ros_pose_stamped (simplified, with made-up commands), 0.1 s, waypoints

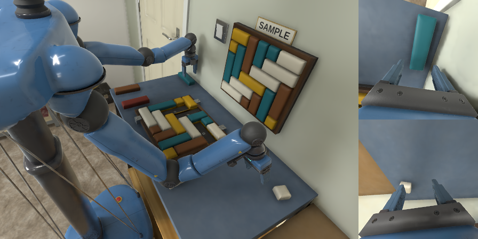R 583 -427 96, 31 -13 -94, 2 99 -13, 69. L 735 367 77, 6 0 -100, 100 5 6, 72. Base. Camera 99 -677 741, 36 66 -66, 89 -45 4
right_pose: {position: {x: 0.5827, y: -0.4272, z: 0.0960}, orientation: {x: -0.002, y: 0.985, z: -0.067, w: 0.157}}
right_gripper: {position: 0.0686}
left_pose: {position: {x: 0.7349, y: 0.3674, z: 0.0766}, orientation: {x: 0.688, y: 0.725, z: 0.021, w: 0.021}}
left_gripper: {position: 0.0720}
base: {forward: 0.0000, left: 0.0000, turn_left: 0.000}

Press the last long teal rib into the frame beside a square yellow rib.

right_pose: {position: {x: 0.5836, y: -0.4271, z: 0.0956}, orientation: {x: -0.001, y: 0.987, z: -0.064, w: 0.150}}
left_pose: {position: {x: 0.7358, y: 0.3692, z: 0.0746}, orientation: {x: 0.686, y: 0.727, z: 0.022, w: 0.018}}
left_gripper: {position: 0.0610}
base: {forward: 0.0003, left: -0.0001, turn_left: 0.000}
